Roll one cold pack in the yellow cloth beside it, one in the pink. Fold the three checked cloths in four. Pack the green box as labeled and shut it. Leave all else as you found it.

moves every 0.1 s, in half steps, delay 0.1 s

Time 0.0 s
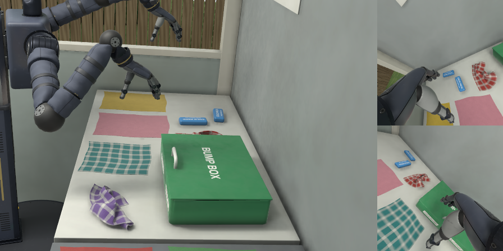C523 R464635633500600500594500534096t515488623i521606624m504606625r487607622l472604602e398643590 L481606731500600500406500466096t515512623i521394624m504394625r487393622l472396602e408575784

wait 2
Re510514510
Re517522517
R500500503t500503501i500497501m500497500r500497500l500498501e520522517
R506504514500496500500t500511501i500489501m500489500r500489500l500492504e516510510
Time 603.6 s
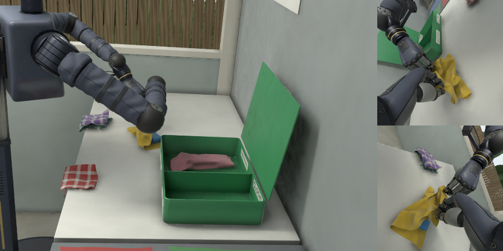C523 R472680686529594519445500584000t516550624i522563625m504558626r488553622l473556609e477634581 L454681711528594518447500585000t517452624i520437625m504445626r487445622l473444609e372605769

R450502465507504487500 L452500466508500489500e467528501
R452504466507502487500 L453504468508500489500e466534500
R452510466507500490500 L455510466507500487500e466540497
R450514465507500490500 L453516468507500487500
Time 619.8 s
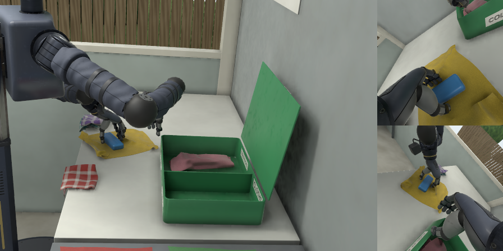C523 R478671644500600500451500587048t515516625i521578625m504578625r487578622l473581609e473616549 L435699676500600500416500446062t515492624i521414626m504415626r487414622l473412609e365667725

hold
Ll500500499
hold
Ll500501501
Rt500502500r500498500l500498500 Lt500497500i500503500m500503500r500503500l500503501
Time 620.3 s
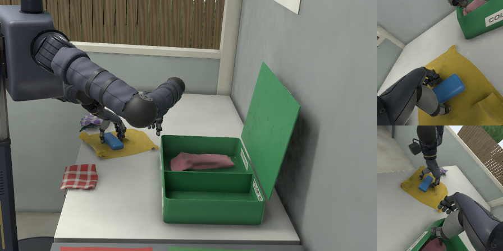C523 R478671644500600500451500587048t515516625i521578625m504578625r487578622l473581609e473616549 L435699676500600500416500446063t515492624i521414626m504415626r487414622l473412609e365667725

R497502500t500507499i500497500m500499500 L500494500t500495500i500502500m500502500
R496504499t500502500i500498500m500498500 L500488500t500497500i500503500m500503500
R492506497t500507499i500497500 L500480500t500493500i500504500m500502500
R487508496t500498500i501500500 L499474501t499500500i500501500m500501500
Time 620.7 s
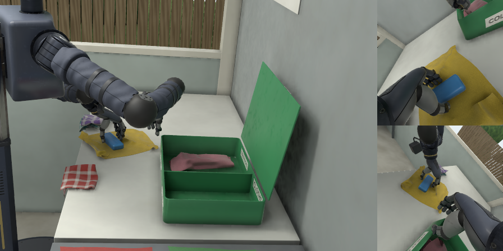C523 R478671644500600500451500587042t515520624i521576625m504577625r487577622l473579609e473616549 L435698676500600500416500446057t516489624i521417626m504417626r487417622l473415610e365667725

R483510497 L499476501500502500500
R480510497i500501500 L500480500500506500500
R477512497501502499500 L497486503500516500500
R475514497501502496500 L492490506500528500500t500501500e494482540
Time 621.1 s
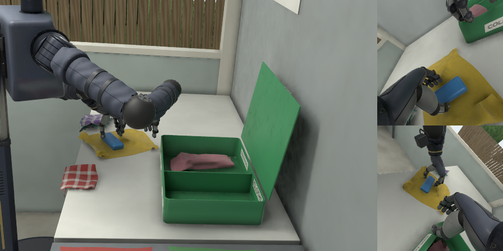C523 R475673644500600500451500587043t515519624i522576625m504576625r487577622l473579609e472616548 L435693676500600500415500448055t515488624i521418626m504418626r487417622l473415610e367666726

R472514497501502496500t500499500 L486494508500534500500e487476550
R469514497501502496500 L480494511500534500500e479472552
R466516497504502496500 L475494514499534501500
R466516497504502496500 L473496516500534500500
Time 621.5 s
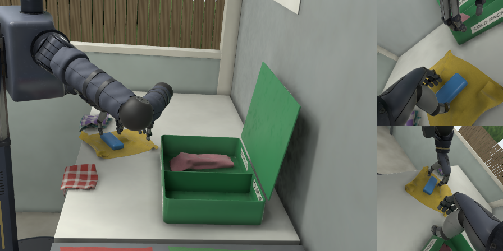C523 R469676643503600501452501588044t515518624i521576625m504576625r487577622l473579609e470617545 L432691677500600500405500468056t515489624i521418626m504418626r487417622l473415610e364661735

R466516497501504496500 L472496517500536500500
R466518497501504496500 L469496517500536500500
R463518497501502496500 L470496518497534500500
R463516497503502497500 L470498516497534500500
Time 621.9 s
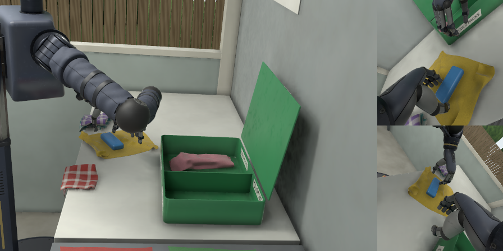C523 R462680642506600503454500589044t515518624i521576625m504576625r487577622l473579609e468618543 L426691681500600501400500494056t515489624i521418626m504418626r487417622l473415610e356654746

R466514497504502496500 L472500514500534500500
R467516496503502494500 L475500511501534499500
R467516499501502496500 L476500510501534499500
R467514501501504496500 L477500509501534499500
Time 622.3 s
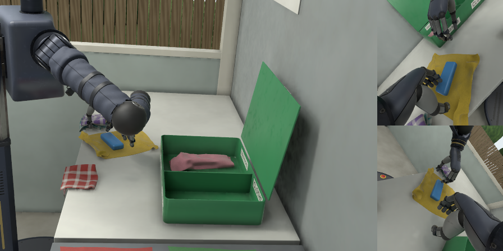C523 R455684642510599505455500590044t515518624i521576625m504576625r487577622l473579609e466619542 L420690684501600501402500519056t515489624i521418626m504418626r487417622l473415610e349645755

R467514504 L477502509501534499500e486456528
R466514506503504497500 L476502507504534499500
R467516507501504496500 L476502507504534499500
R467514507501504496500 L477504506501534499500
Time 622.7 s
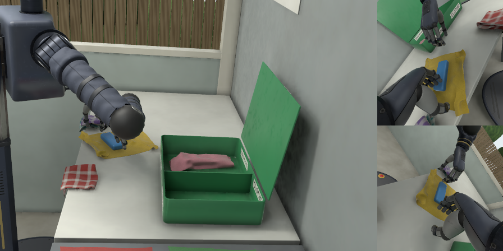C523 R448687643512599506458500591044t515518624i521576625m504576625r487577622l473579609e464623542 L415691686502600503410501543056t515489624i521418626m504418626r487417622l473415610e345636761

R467514510501504496500 L477506506501534499500
R467514510501504496500 L476506507501534499500
R469514511501502496500 L476506507503534497500
R467514513503502497500 L477506506503534497500
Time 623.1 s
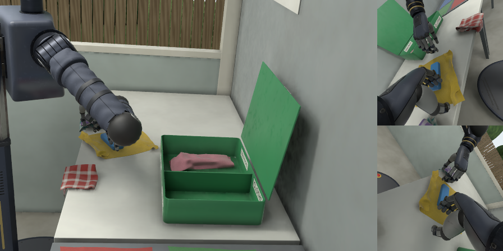C523 R441690644516599506461500592044t515518624i521576625m504576625r487577622l473579609e463629544 L410692687504600503424501565056t515489624i521418626m504418626r487417622l473415610e343629764

R469512514503504497500e493528516 L479506501503534500500
R473512513501504496500 L480506503503530500500
R479510510 L486506503501522499500
R486506506501502499500 L490504501501516499500
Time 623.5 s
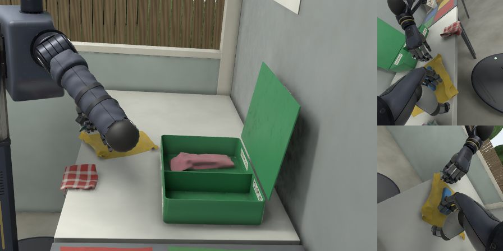C523 R435693647518598507463500593044t515518624i521576625m504576625r487577622l473579609e461635547 L406693688507600505442500581056t515489624i521418626m504418626r487417622l473415610e343623766

R492502503 L494502500
hold
hold
hold
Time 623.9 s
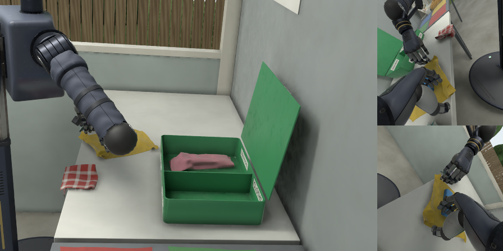C523 R433693648519598508464500593044t515518624i521576625m504576625r487577622l473579609e460638548 L405694688508600505448500585056t515489624i521418626m504418626r487417622l473415610e343622767

R501504499 L499504499t500495500i500505500m500505500r500505500l500503500
R500508497 L499508499
R497514497 L499512499t500499500i500501500m500501500l500505500
R496516496 L499516499t501493499i500503499m500502499
R496516499 L497516497t500499500i500501500m500501500l500501500
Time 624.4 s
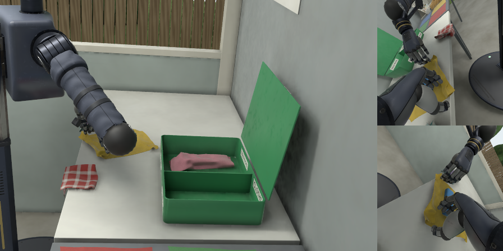C523 R433695648519598508464500593044t515518624i521576625m504576625r487577622l473579609e459638547 L404695688508600505447500585048t515485624i521422626m504422626r487422622l473418610e343623767

R497516497 L499516499t501493499i499505499m500504499l500501500
R499514499 L499514499t500502500i500500501m501500500
R500512500 L500512500i500499500
R500510500 L500510500m500499500
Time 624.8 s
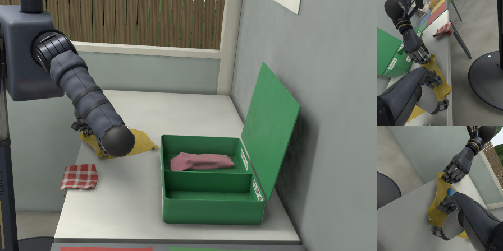C523 R432698647519598508464500593044t515518624i521576625m504576625r487577622l473579609e458639547 L404698687508600505447500585041t516481624i521425625m504424625r487422622l473420610e343625766

R500508500 L500508500
L500506500
R500502500
R499502499
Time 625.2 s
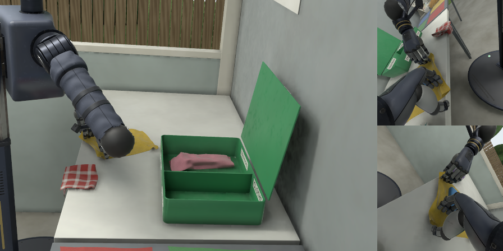C523 R432700647519598508464500593044t515518624i521576625m504576625r487577622l473579609e458639547 L404700687508600505447500585046t515484624i521423625m504423625r487422622l473421610e343626766

hold
R500500500
hold
Rt500504500i500496500m500496500r500495500l499496500 Lt500496500i500504500m500504500r500505500l499502500
Rt500505500m500495500r500494500 Lt500495500i500505500l499503500
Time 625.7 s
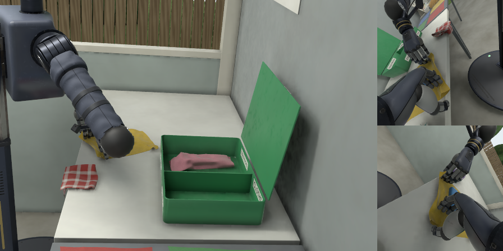C523 R432700647519598508464500593044t515518624i521576625m504576625r487576622l473579609e458639547 L404700687508600505447500585046t515484624i521423625m504423625r487422622l473421610e343626766

Ri500496500r500494500l500496500 L501500499m500504500r500506500
R499500501t500504500i500496500m500495500r500494500l500495500 Lt500496500i500504500m500504500r500506500l500503500
Rt500503500i500496500m500495500r500494500l500495500 Lt500497500i500504500m500504500r500506500l500504500
R500500500t500503500i500496500r500494500l500495500 Lt500497500i500504500m500504500r500506500
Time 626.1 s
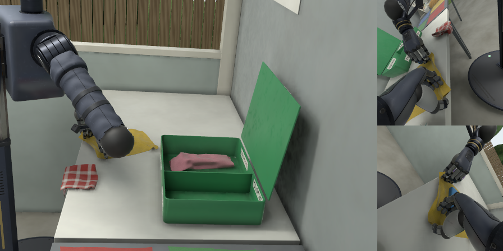C523 R432700647519598508464500593033t515523624i521571625m504570625r487569622l472573609e458639547 L404700687508600505447500585035t515478624i521428625m504428625r487430622l472424610e343626766

Rt500503500i500496500m500495500r500494500l500495500 Lt500497500i500504500m500504500r500506500l500504500
Rt500504500i500496500m500495500r500494500l500495500 Lt500497500i500504500m500504500r500506500l500505500
Ri500496500m500495500r500494500l500495500 Lt500497500i500504500m500504500r500506500
Rt500504500i500496500m500495500r500494499l500495500 Lt500496500i500504500m500504500r500506500l500505500
